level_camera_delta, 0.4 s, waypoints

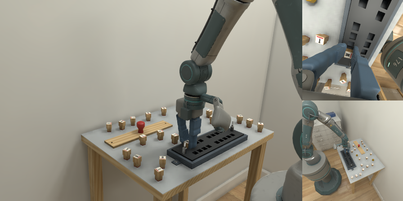R 144 457 854, 1 100 -2, 65 -2 -76, 18. Camera 494, 1 34 94, 100 -2 0

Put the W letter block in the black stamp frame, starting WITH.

R500500500500500500515
